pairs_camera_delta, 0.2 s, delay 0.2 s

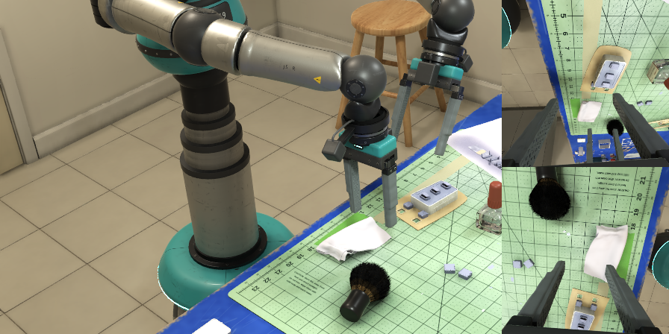R 191 70 1234, 14 86 50, -67 -28 68, 59. L 286 -44 1358, -24 96 15, 75 28 -60, 80. Camera 1571, -10 -84 -53

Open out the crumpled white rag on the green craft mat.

R: position x=-2 y=+8 z=+4 rotation rx=+1.8 ry=+2.5 rz=+0.5 grip=-13 | L: position x=+0 y=+0 z=+0
